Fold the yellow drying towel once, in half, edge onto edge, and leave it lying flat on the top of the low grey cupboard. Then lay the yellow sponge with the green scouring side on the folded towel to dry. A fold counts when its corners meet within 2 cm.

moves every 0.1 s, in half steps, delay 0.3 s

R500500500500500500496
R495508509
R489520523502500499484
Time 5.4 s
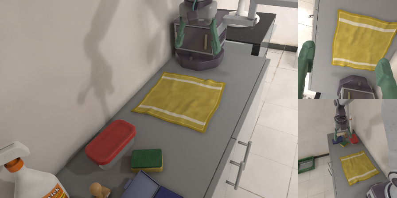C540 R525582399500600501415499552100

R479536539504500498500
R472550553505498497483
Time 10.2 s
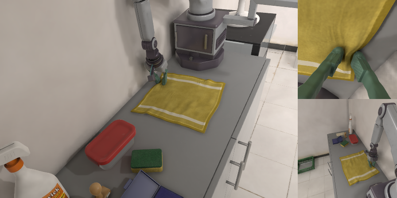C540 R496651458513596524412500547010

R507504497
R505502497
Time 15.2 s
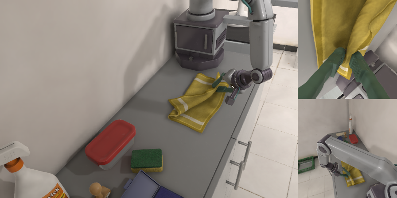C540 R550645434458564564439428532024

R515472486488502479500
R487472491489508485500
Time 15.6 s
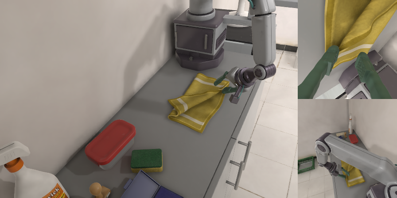C540 R555642431465572560432437536030

R451490495484526494503
R455494495481528493503
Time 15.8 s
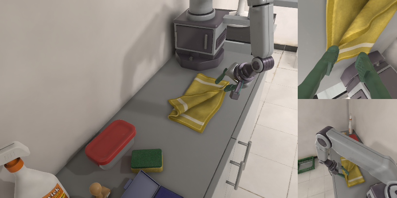C540 R552639430471576558430442542030

R458498496480528494500
R460500495482528495500
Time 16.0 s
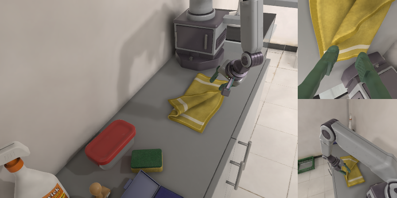C540 R547637430478580556434446551030

R462500494482528495500
R462500494480528494500
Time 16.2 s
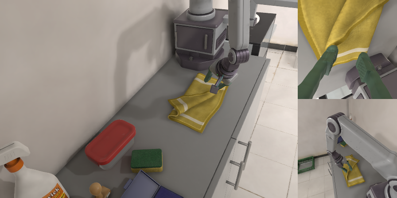C540 R542637429486585551438452562033

R462500494480528494500
R464502495481528493500
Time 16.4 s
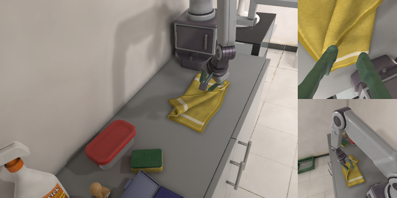C540 R538637429493588547444457571033

R464504495481528493500
R462504494481528493500
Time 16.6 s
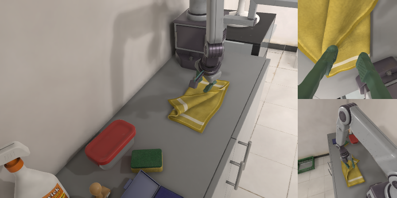C540 R534637428500592540452465580033

R460504495481528493500
R459508493481526493500
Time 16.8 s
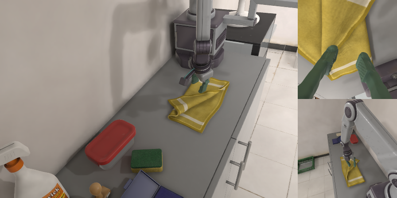C540 R530637428506594533460472587033

R457514494480526496500
R455520495482528495500
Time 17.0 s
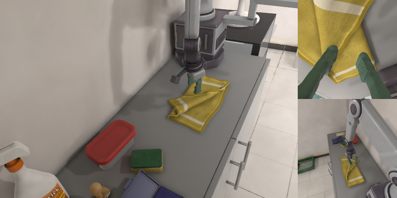C540 R526638427512596525469479593033

R454526495485524496500
R458528496490514498500
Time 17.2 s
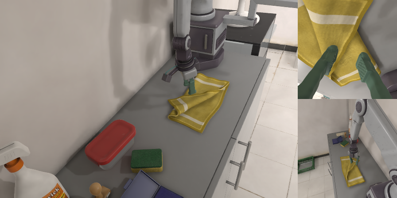C540 R521639426517597517478487597033

R470524497495508498500
hold
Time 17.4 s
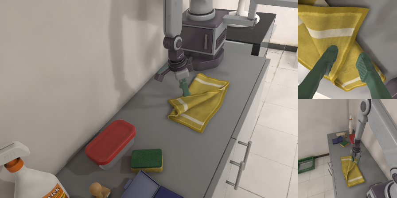C540 R516641425520598509489494599033

R497502499498500501500
hold
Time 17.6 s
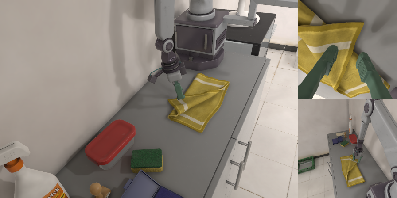C540 R512644425521598505493497600033

hold
R501502502
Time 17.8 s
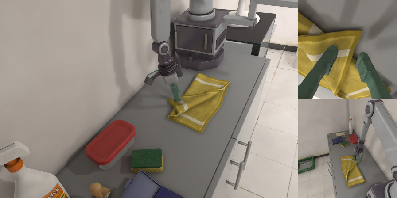C540 R511645425522598504494498600033

R503504501
R504506503501500502500
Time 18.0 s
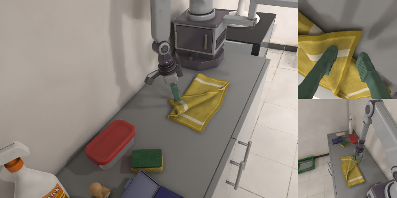C540 R511645425521598503493498600033

R504506503
R504508503
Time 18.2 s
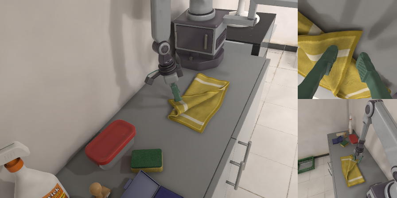C540 R511646425521598503493498600033

R503510501
R500510500
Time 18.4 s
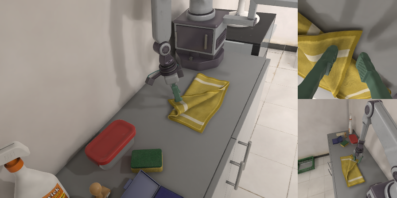C540 R512646425520598504493498600033

R500512500
R500512500
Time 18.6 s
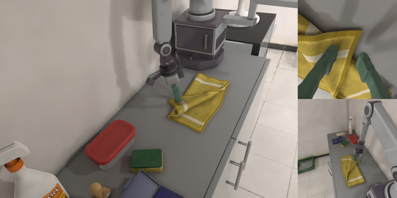C540 R512647425520598504493498600033

R500510500
R500510500
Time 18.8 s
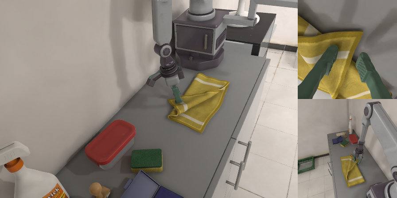C540 R512649425520598504493498600033

R500512500
R500498500
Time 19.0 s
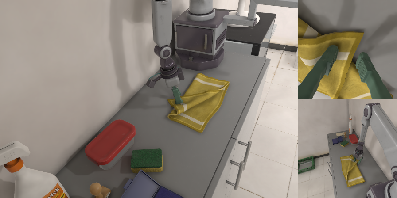C540 R512650425520598504493498600033

hold
hold
